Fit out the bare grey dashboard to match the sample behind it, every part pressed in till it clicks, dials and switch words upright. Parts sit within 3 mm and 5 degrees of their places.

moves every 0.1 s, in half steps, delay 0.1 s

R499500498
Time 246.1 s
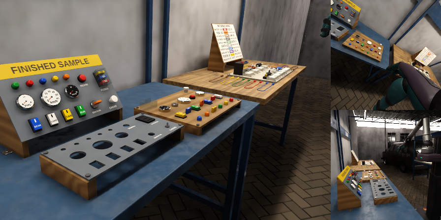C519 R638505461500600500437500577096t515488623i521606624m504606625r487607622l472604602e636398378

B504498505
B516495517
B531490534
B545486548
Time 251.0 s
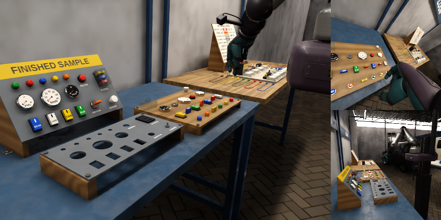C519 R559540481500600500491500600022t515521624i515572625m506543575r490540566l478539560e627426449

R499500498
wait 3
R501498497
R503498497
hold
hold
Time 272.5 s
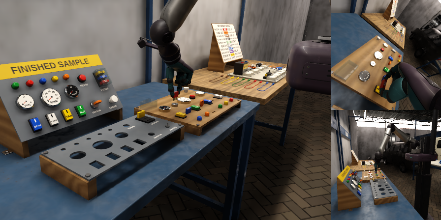C519 R505560469500600500558500582013t515528624i516567625m507545562r490543556l478542551e539435439

R410504389
R414510392
R428520410
R451532435
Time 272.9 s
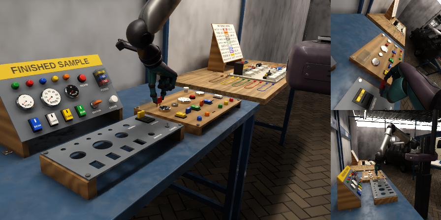C519 R491562453500600500558500582013t515528624i516567625m507545562r490543556l478542551e531440432

R472536462
R487532482t502514496
R497522493
hold
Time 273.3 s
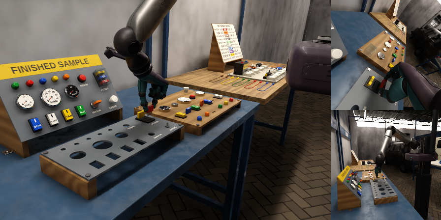C519 R487567448500600500558500582012t516529624i515567625m507545562r490543556l478542551e527445430

hold
hold
R503500501
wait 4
R503498503
hold
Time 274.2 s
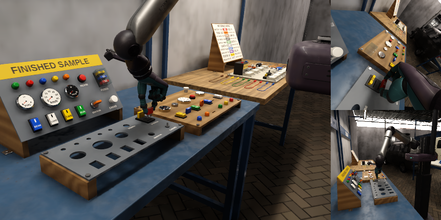C519 R487568448500600500558500582012t516529624i515567625m507545562r490543556l478542551e526445430

hold
R505498502
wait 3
R503506501
R504510498
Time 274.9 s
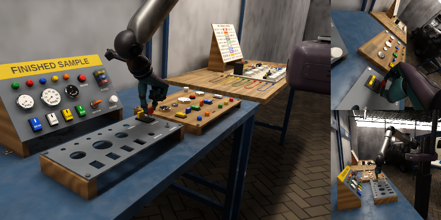C519 R487568448500600500558500582012t516529624i515567625m507545562r490543556l478542551e526445430

R504512498
R502510499
R502508499500502500500
R503508501
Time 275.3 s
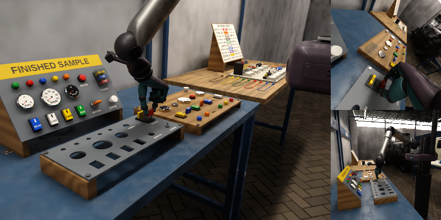C519 R488570448500600500558500582012t516529624i515567625m507545562r490543556l478542551e526447430

R503506501500500500500
R503504501500498500500
hold
hold
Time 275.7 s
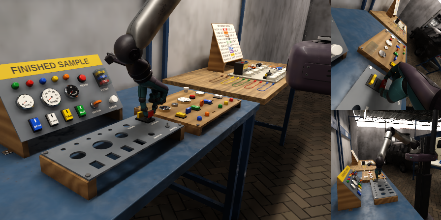C519 R487570448500600500558500581012t516529624i515567625m507545562r490543556l478542551e525448430

hold
R503504501t502519494i502480493m500500501
R503506501t503521494i503479493
R503510501t503522493i504478493
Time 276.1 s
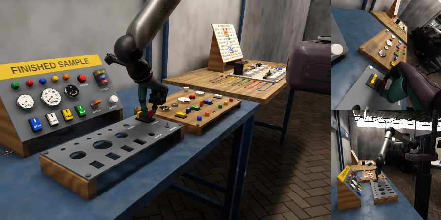C519 R487571448500600500557500582012t516529624i515567625m507545563r490543556l478542551e525448430

R503512501
R504516500t502522493
R503518501
R504520500
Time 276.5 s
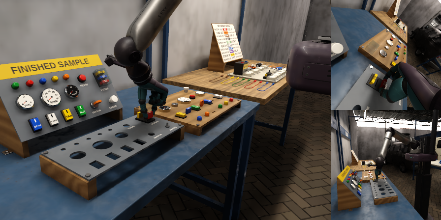C519 R487572448500600500558500582012t516529624i517566625m507545563r490543556l478542551e525449430

R504520500
R504518500
hold
hold
R503506501t502517495i501484495
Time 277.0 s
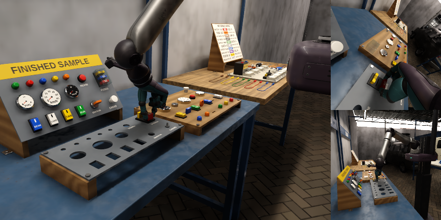C519 R487573448500600500558500582012t516529624i517566625m507545563r490543556l478542551e524450431

R503502501t500506499i500494499
Rt500499500i500501500
R504498500t500497500i501503500
R504484500t501496500i501505500
R507468501
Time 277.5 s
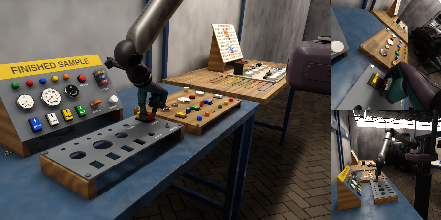C519 R487574448500600500558500582016t516526624i516569625m507545563r490543556l478542551e525450431

R517454512t500497500i500501500
R532452527t499497500i499500500m500499505r500498503l500500503
R554462552i499500500m500498507r500498506l501498505
R578474575i499501500m500498508r500499504l501497504e547454531
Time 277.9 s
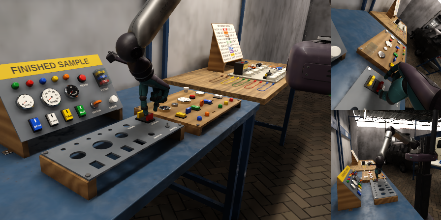C519 R489568450500600500557500582020t516523624i516571625m507545564r490542557l478542552e527445431

R595486593m499500506r500500502l501498504e552460538
R605492601r500500502l500499504e554464541
R609498604l500500503
R608504602m500500501r500500502
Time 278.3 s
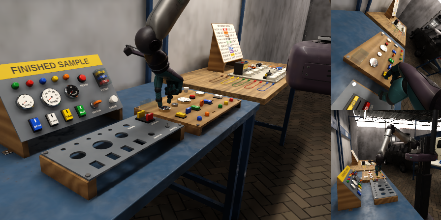C519 R504565464500600500557500582022t516521624i515573625m506544573r490541562l478539558e537437438

R606522597r500500502
R594540587m500500501r500500502
R571556564r500500502
R543564537r500500502
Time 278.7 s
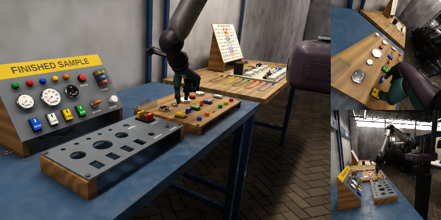C519 R518568477500600500558500582022t515521624i515573625m506543574r490541564l478539559e542437444

R519554518
R509540505
hold
hold
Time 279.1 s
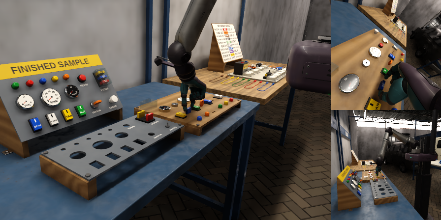C519 R523577482500600500557500582022t515521624i515573625m506543574r490541566l478539559e541444448

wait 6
R502500499
hold
hold
Rt500505500i500496500
hold
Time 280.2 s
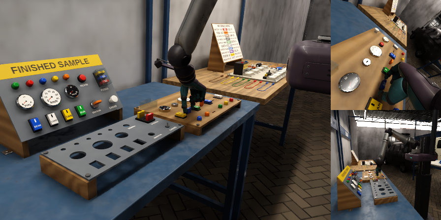C519 R523578482500600500558500582022t515521624i515573625m506543574r490541566l478539559e541445448

hold
Rt499504500i499496500
Rt499504500i499496500
Rt500501500i500496500
Rt501504499i501496499r500500499
